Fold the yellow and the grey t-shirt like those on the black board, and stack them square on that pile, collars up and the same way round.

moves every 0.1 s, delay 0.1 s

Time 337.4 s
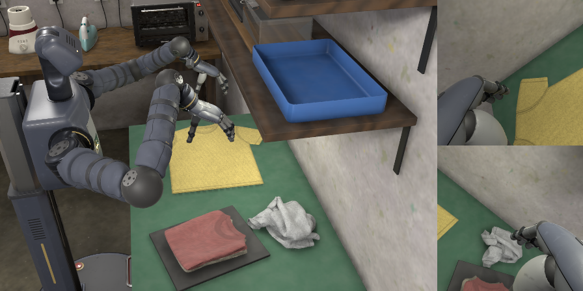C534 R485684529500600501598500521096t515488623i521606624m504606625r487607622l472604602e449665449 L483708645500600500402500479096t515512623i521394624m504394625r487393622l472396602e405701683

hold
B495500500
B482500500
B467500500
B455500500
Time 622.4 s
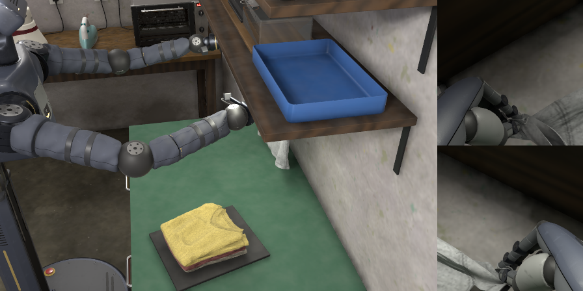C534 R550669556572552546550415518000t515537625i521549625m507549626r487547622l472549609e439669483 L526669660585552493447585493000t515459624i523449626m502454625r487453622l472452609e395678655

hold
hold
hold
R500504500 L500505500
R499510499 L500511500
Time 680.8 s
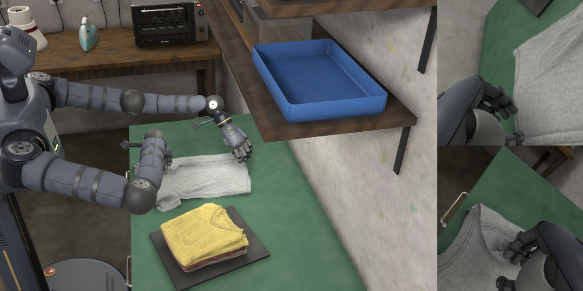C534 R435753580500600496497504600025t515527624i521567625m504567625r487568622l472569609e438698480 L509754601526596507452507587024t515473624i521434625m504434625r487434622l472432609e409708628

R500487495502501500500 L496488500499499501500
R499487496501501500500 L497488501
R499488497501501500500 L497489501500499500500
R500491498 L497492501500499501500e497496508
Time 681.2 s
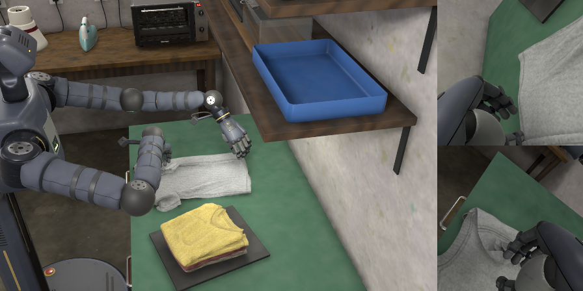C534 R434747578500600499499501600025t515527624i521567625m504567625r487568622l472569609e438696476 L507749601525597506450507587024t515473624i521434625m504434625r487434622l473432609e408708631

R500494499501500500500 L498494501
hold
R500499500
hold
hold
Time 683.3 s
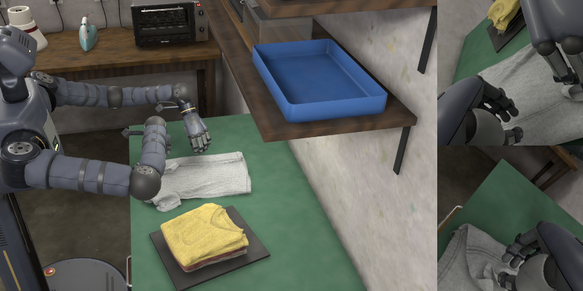C534 R433749593501600496490504599013t515533624i521561625m504561625r487561622l472563609e440696491 L466749607508600498459505591014t515468625i521438626m504439625r487438622l472436609e385719659

R499510513498497500500 L474512501498502504500
R500512511498497500500 L479515500499502504500
R500514506 L488516499499501503500
R500513501 L496517499
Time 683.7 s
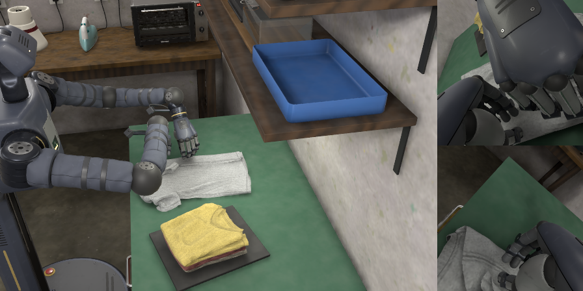C534 R433754598501600493485507599013t515533624i521561625m504561625r487561622l472563609e440698498 L456754607503600495462505592014t515468625i521438626m504439625r487438622l472436609e378721663

R500511499 L499515499
R500509499 L500512500
R500505500
L500502500
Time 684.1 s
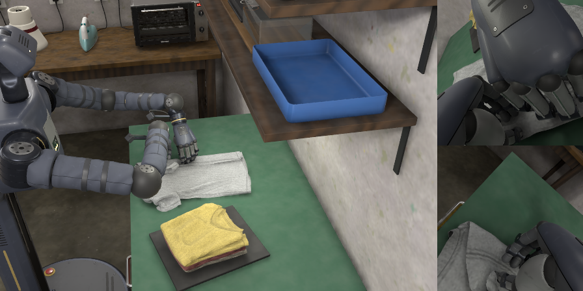C534 R433758598501600493485507599013t515533624i521561625m504561625r487561622l472563609e439700499 L455760607502600495462506592014t515468625i521438626m504439625r487438622l472436609e376724663

hold
Lm499499501
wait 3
R501500500
Lm500499500
hold
Lt499501499i500500499
hold
R501500499 Lm501499501
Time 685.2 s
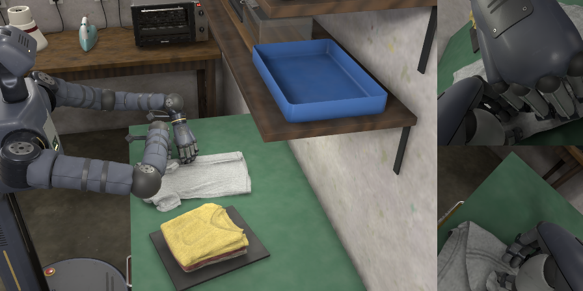C534 R433758598501600493485507599013t515533624i521561625m504561625r487561622l472563609e439701499 L455760607502600495462506592015t515468624i521438625m504439625r487438622l472436609e376724663

R501500496 Li500499500m501499500r500503500l500503500
R501500492 Lt501494499i500502500m500501500r500505500l500505500
R502500489 Lt502486497i500506499m500503499
R503500487 Lt502482494i499509497m500505498
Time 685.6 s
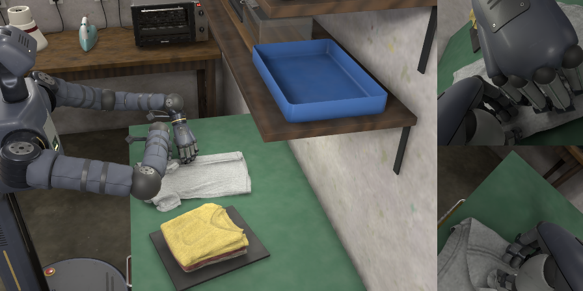C534 R434758595501600493486507599013t515533624i521561625m504561625r487561622l472563609e439701497 L455760607502600495462506592012t515466623i521439625m504439625r487441622l472439609e376724663

R503500487 Lr500502500l500501500
R502500487e500496488 Lt500496499i500503500m500502500r500502500l500502500
R502501487 Lt500500501i500501500
R503501486 Lt500502501m500500501
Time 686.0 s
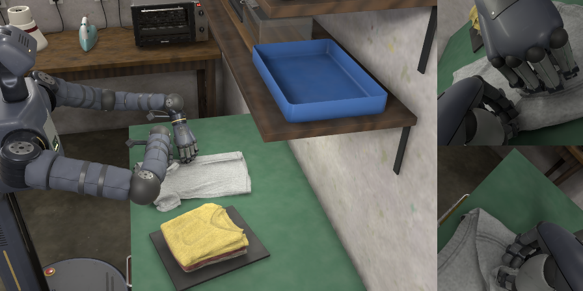C534 R435758590501600493486507599013t515533624i521561625m504561625r487561622l472563609e439700491 L455760607502600495462505592000t515457621i521443624m504442624r487443622l472442609e376724663

R503501486 Lt500503501i500501500r500502500l500502500
R503500486 Lt500504502i500499501
R503500486 Lt500504502
R503500485
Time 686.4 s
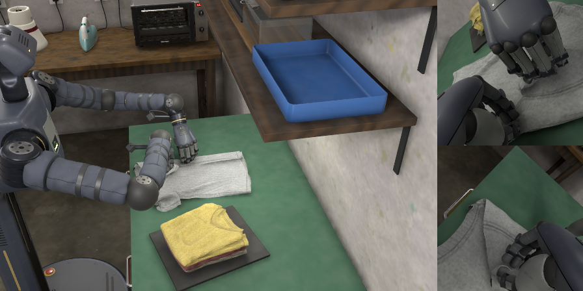C534 R436759583501600493486507599013t515533624i521561625m504561625r487561622l472563609e439700485 L455760607502600495462505592003t515461623i521443624m504442624r487445622l472444609e376724663

R503501485 Lm500500501r500502500l500501500
R503501486 Lt500501500
R502501486
R502500487 Lt500501500
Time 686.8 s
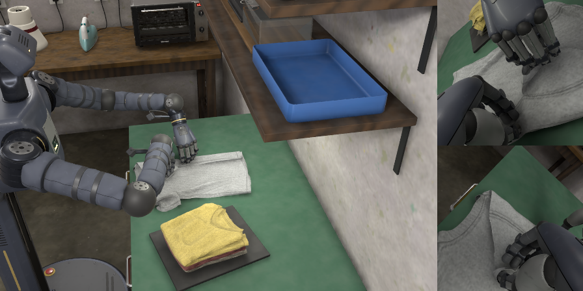C534 R438759577501600493486507599013t515533624i521561625m504561625r487561622l472563609e438700479 L455760607502600495462506592005t515463624i521443625m504443625r487447622l472445609e376724663

R502500487
R502501488
R502501489
R501499490
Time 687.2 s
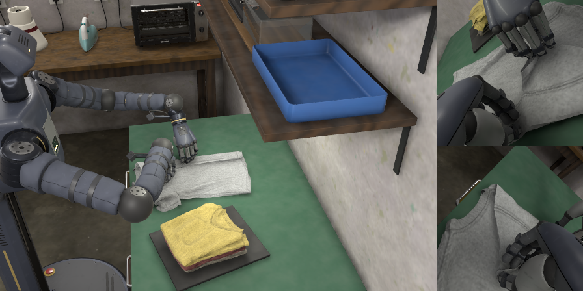C534 R439759572501600493485507599012t514534624i521561625m504561626r487561622l472563609e437700474 L455760607502600495462506592006t515463624i521442625m504443625r487447622l472445609e376724663

R501497490 Lt500501500
R501495491501501500500e498494490
R501492492502503500500
R500489492502504500500
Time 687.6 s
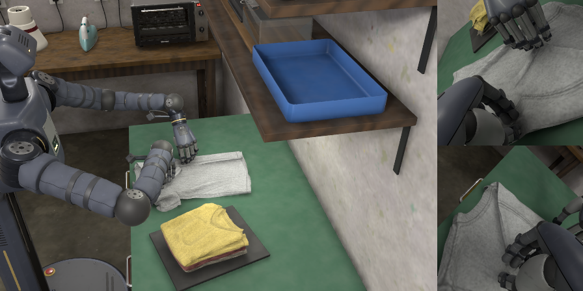C534 R439757567501600494487506599013t515533624i521561625m504561625r487561622l472563609e436698469 L455760607502600495462506592006t515464624i521442625m504443625r487447622l472445609e376724663

R499487493502504500500
R499486494503504500500
R500487495503504500500
R499489496502503500500
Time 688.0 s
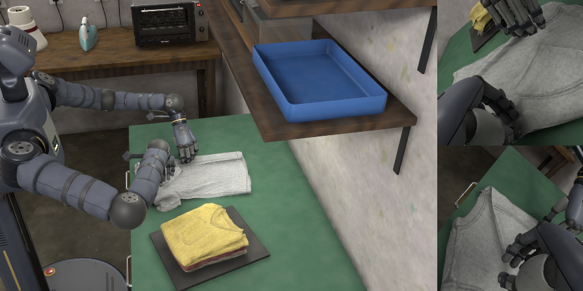C534 R439752565501600498493502600013t515533624i521561625m504561625r487561622l472563609e434696464 L455760607502600495462506592007t515464624i521442625m504443625r487447622l472445609e376724663

R499492497501502501500
R500496498501501501500
hold
R500500500
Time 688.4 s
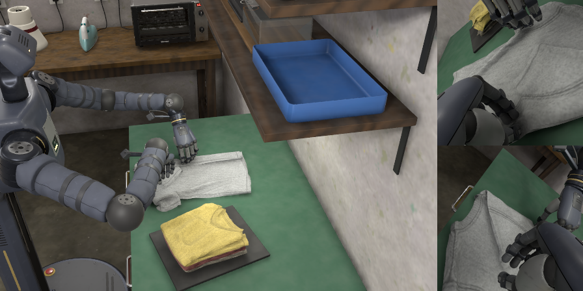C534 R438749563500600500496500600013t515533624i521561625m504561625r487561622l472563609e433695461 L455760607502600495462506592007t515464624i521442625m504443625r487447622l472445609e376724663

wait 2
R500501498 L500496500
R500503496500498500500 L499491500
R501505494500497500500 L498487499
R501506493500497500500 L496487497
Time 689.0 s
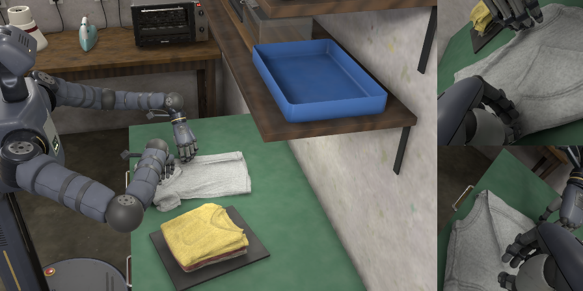C534 R439749563500600500494500600013t515533624i521561625m504561625r487561622l472563609e432695460 L455759607502600495462505592007t515464624i521442625m504443625r487447622l472445609e376723663

R500505495500497500500 L493491494t500504501i500497501m500496500r501494499l501493500
R500504497499497500500 L490496492
R500504497499498500500 L486499489i500497500r500493500l500494500
R500504497499498500500 L483500488r499495501l500496500
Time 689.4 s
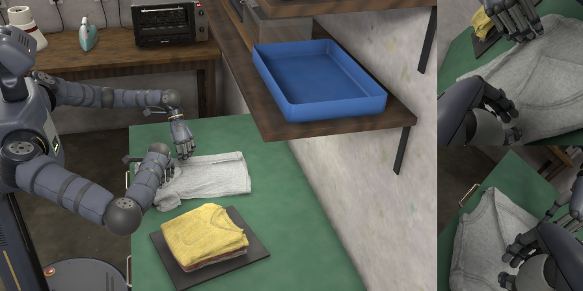C534 R439752560500600500490500599013t515533624i521561625m504561625r487561622l472563609e432696459 L452755605502600495462505592012t515467624i521440626m504440625r488443621l473440609e375723664

R500503498500498500500 L481500486
R500503498500498499500 L481500485
R500504499499498500500 L482500486
R500505499499498500500 L484500488
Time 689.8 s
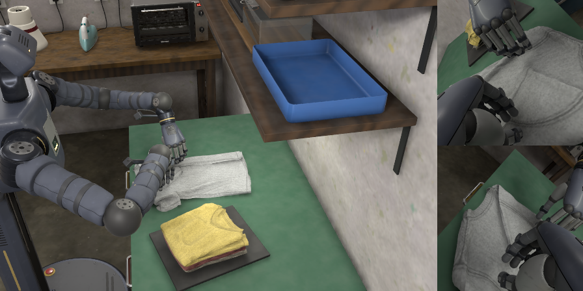C534 R439753559500600499487501599013t515533624i521561625m504561625r487561622l472563609e431697459 L444755599502600495462505592014t515468625i521438625m504439625r487438622l473436609e372724665

R500506500 L487501490
R500508500 L490503492
R500510500 L493508494
R500510500 L494513496
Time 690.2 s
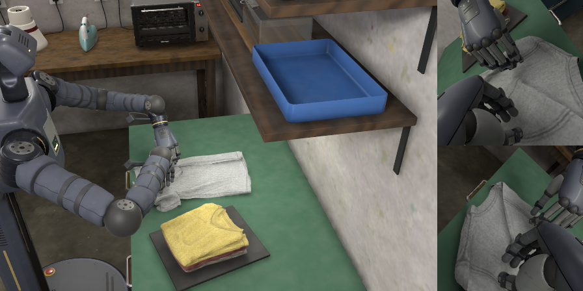C534 R439756559500600498485502599013t515533624i521561625m504561625r487561622l472563609e431698459 L439755594502600495462505592014t515468625i521438625m504439625r487438622l473436609e369725666

R500509500 L496513498
R500506500 L498509499
R500503500 L499505499
hold
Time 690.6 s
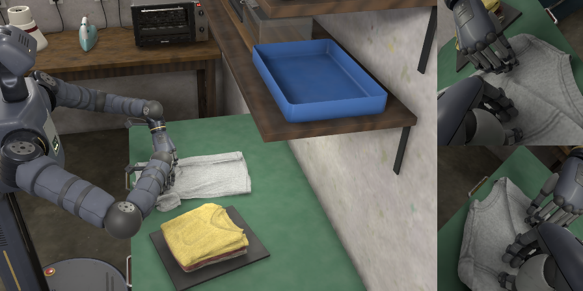C534 R439760559500600498485502599013t515533624i521561625m504561625r487561622l472563609e431700459 L437760593502600495462505592014t514468625i521438625m504439625r487438622l473436609e368727665

Lt501500500
hold
R500500499
R500500497
R501500494 Lt502500500
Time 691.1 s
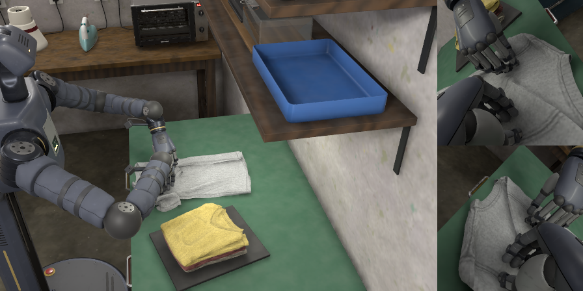C534 R439760559500600498485502599013t515533624i521561625m504561625r487561622l472563609e431700459 L437760593502600495462505592014t514468624i521438625m504439625r487438622l473436609e368727665

R503499491 Lm499499500
R503500488e496495490 Li501500501
R503500487
R504500487 Lt502500500
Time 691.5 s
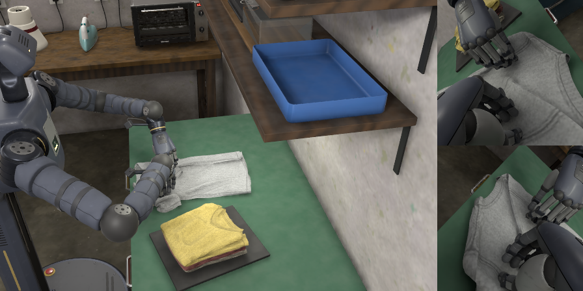C534 R440760555500600498485502599013t515533624i521561625m504561625r487561622l472563609e430699456 L437760593502600495462505592015t514468624i521438626m503438625r487438622l473436609e368727665

R504500486
R503500486 Lm501500500
R503500487 Lt502500500i500500499
R504501487t500498501
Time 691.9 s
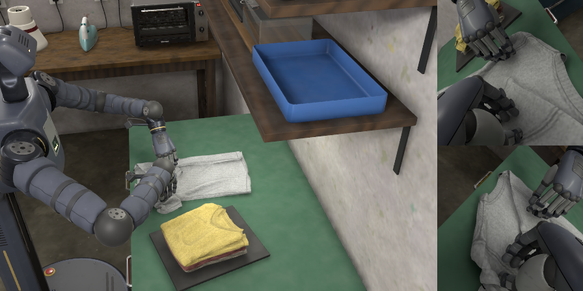C534 R442760549501600498485502599012t515534624i521561625m504561625r487561622l472563609e427698452 L437760593502600495462505592015t515468624i522438626m504438625r487438622l473436609e368727665

R504501487i500499500 Lt502500500
R504500486i500498500 Lt502500500i499500500
R504500485t500497501 Li499501500
R504501484i500496499 Lt501502501
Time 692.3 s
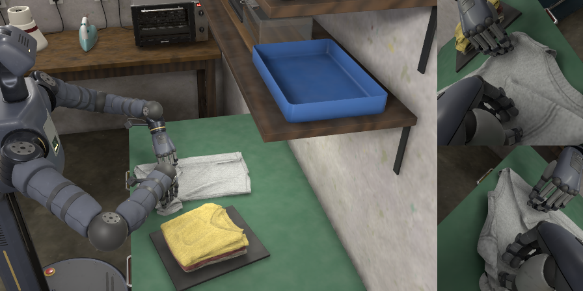C534 R443760543501600499485501599014t515534625i521564626m504561625r487561622l472563609e424698448 L437760593502600495462506592013t516466624i521438625m504438625r487438622l473436609e368727665

R505501482i500494498
R505501481t501498500i500492498 Lm499501500
R505502481 Lt499505501
R505502481i500490498
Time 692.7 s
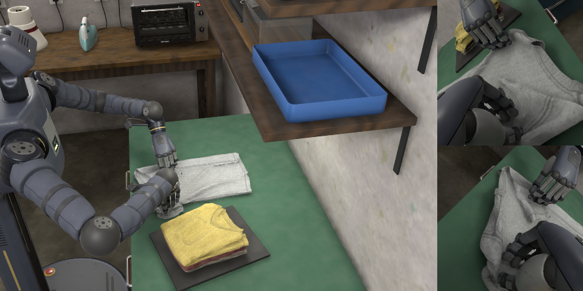C534 R445760536501600499485501599015t515533625i521565627m504561625r487561622l472563609e421697443 L437760592502600495462506592011t517465624i521439625m504438625r487438622l473436609e368727665

R505501482t500498500i499490497 Lt498506501
R504501484i499489497 Lt498506501
R504502486i499489496 Lt497506501
R504502487e496495495 Lt497507501m501500500
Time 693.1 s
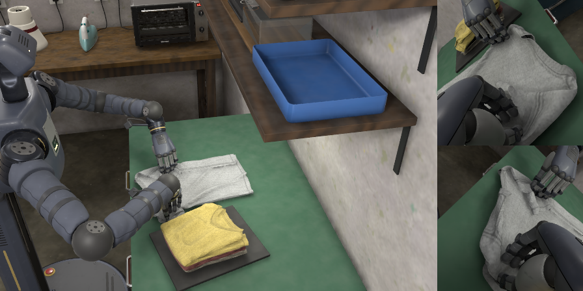C534 R447760530501600499485501599015t515532624i521563626m504561625r487561622l472563609e417697439 L437760592502600495462506592012t516466624i521439625m503439625r487438622l473436609e368727665

R504501491t500501500 Lt497507502i501500500
R504500494i499491497
R503499497
R503497498
